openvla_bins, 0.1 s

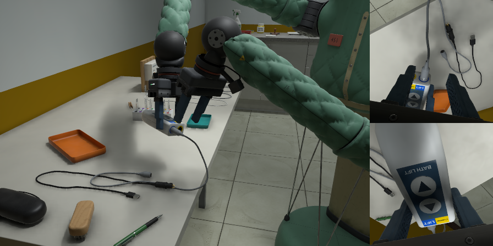R -42 4 889, -1 100 6, 74 -3 67, 55. L 7 -14 802, -35 83 43, -76 1 -65, 47. Camera 444, 0 -93 -36

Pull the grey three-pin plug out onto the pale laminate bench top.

128 128 128 128 128 128 103 126 127 131 128 128 128 101
